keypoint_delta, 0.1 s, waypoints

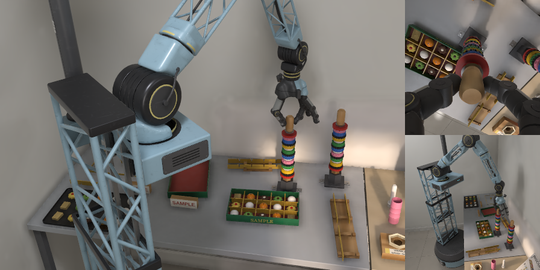R 280 919 1611, 0 100 0, 96 0 29, 25, tips 0 -26 176, 30 95 176, 0 22 178, -30 96 176. Base. Camera 2009, -3 51 86, 100 6 0

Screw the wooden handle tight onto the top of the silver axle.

R499500501519500528485500468t500514495i500501499m500479491r500500500 B500500500
